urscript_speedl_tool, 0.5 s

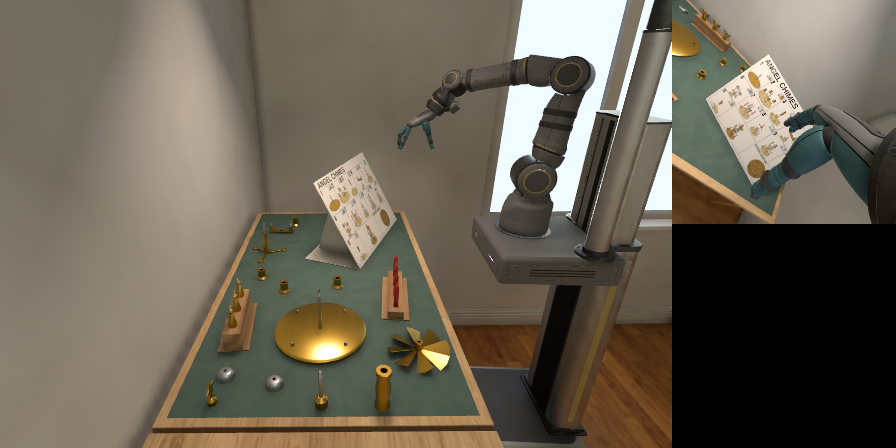R 254 275 1244, 0 100 0, -100 0 6, 81, tips 13 -10 103, 18 89 104, 3 90 105. Base. Camera 1414, -1 40 92, 100 1 0

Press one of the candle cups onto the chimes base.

speedl(in_tool([0.000, 0.000, 0.000, 0.00, 0.00, 0.00]), a=5)
rq_move(0)
set_thumb([0.000, 0.000, 0.000])
set_index([0.000, 0.000, 0.000])
set_middle([0.000, 0.000, 0.000])
set_base([0.281, -0.108, 0.586])
